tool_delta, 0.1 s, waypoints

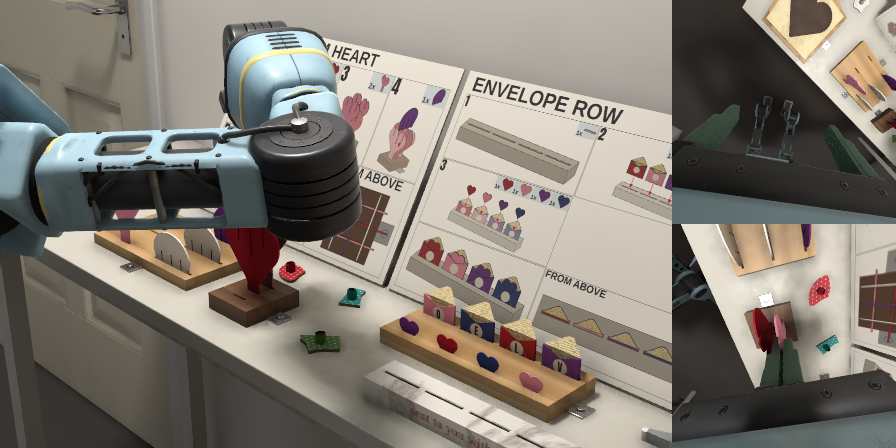R -93 487 1216, 0 100 0, 73 0 69, 2. L -518 271 1397, 0 100 0, 95 0 -30, 110. Base. Camera 1400, 0 38 93, 100 1 0

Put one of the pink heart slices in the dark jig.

R500500504501500500498 B500500500
